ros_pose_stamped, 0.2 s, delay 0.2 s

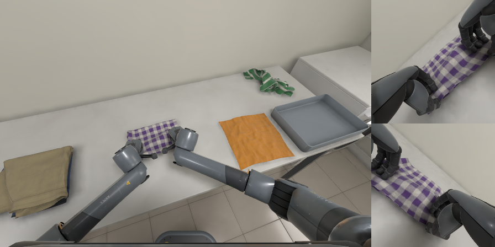R 544 51 817, 3 2 -100, 93 37 4, 21, tips 17 29 123, 25 67 124, 6 67 124, -14 64 121. L 480 213 817, 2 3 -100, -96 -26 -3, 18, tips 17 -31 123, 25 -65 124, 6 -66 124, -14 -62 121. Base. Head 0 52. Camera 123 -1 1504, 62 0 -78, 0 -100 0
right_pose: {position: {x: 0.5440, y: 0.0506, z: 0.8168}, orientation: {x: 0.563, y: 0.826, z: 0.017, w: 0.009}}
right_gripper: {position: 0.0214}
right_thumb: {thumb_x: 0.0170, thumb_y: 0.0293, thumb_z: 0.1230}
right_index: {index_x: 0.0254, index_y: 0.0671, index_z: 0.1241}
right_middle: {middle_x: 0.0056, middle_y: 0.0673, middle_z: 0.1239}
right_ring: {ring_x: -0.0141, ring_y: 0.0638, ring_z: 0.1213}
left_pose: {position: {x: 0.4802, y: 0.2131, z: 0.8169}, orientation: {x: -0.795, y: 0.606, z: -0.002, w: 0.018}}
left_gripper: {position: 0.0181}
left_thumb: {thumb_x: 0.0171, thumb_y: -0.0308, thumb_z: 0.1229}
left_index: {index_x: 0.0252, index_y: -0.0649, index_z: 0.1241}
left_middle: {middle_x: 0.0056, middle_y: -0.0658, middle_z: 0.1240}
left_ring: {ring_x: -0.0139, ring_y: -0.0622, ring_z: 0.1207}
base: {forward: 0.0000, left: 0.0000, turn_left: 0.000}
head: {pan: -0.001, tilt: 0.902}

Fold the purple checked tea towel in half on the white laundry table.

right_pose: {position: {x: 0.5447, y: 0.0497, z: 0.8123}, orientation: {x: 0.564, y: 0.826, z: 0.015, w: 0.008}}
right_gripper: {position: 0.0002}
right_thumb: {thumb_x: 0.0195, thumb_y: 0.0509, thumb_z: 0.1163}
right_index: {index_x: 0.0241, index_y: 0.0542, index_z: 0.1206}
right_middle: {middle_x: 0.0056, middle_y: 0.0608, middle_z: 0.1225}
right_ring: {ring_x: -0.0140, ring_y: 0.0611, ring_z: 0.1212}
left_pose: {position: {x: 0.4816, y: 0.2142, z: 0.8133}, orientation: {x: -0.795, y: 0.606, z: -0.003, w: 0.018}}
left_gripper: {position: 0.0000}
left_thumb: {thumb_x: 0.0184, thumb_y: -0.0467, thumb_z: 0.1183}
left_index: {index_x: 0.0239, index_y: -0.0549, index_z: 0.1216}
left_middle: {middle_x: 0.0056, middle_y: -0.0607, middle_z: 0.1227}
left_ring: {ring_x: -0.0139, ring_y: -0.0594, ring_z: 0.1206}
head: {pan: -0.003, tilt: 0.902}
